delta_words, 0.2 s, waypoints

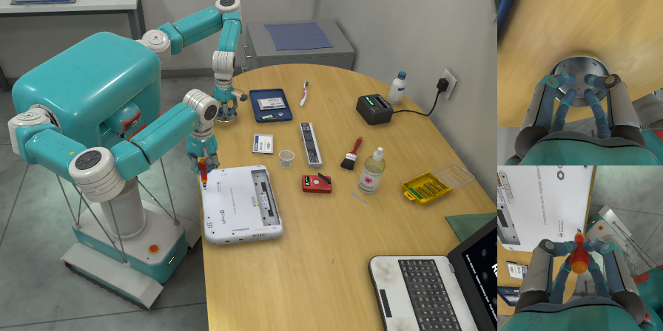R -106 798 815, -2 100 2, -87 -3 49, 17, tips 0 -15 121, 14 0 122, 0 14 122, -16 0 122. L -64 899 1207, 0 100 0, 16 0 -99, 22, tips 0 17 123, 17 0 123, 0 -18 124, -17 0 123. Base. Camera 1674, 2 69 72, 100 -3 0

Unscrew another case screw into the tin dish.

R right 1 down 3 near 2 ccw 30 close 15t500529477i461508464m505460463r539508466 L right 0 close 1t500500500i500500500m500500500r500500500 B500500500
